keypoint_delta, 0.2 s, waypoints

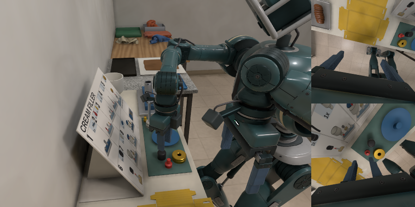R 29 446 519, 0 100 0, 51 0 86, 35. L 172 331 320, 0 100 1, -12 -1 99, 110. Base. Camera 567, 0 50 86, 100 0 0

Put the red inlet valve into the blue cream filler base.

R513501508525499500478499499 L500500501500501499500500499 B500500500
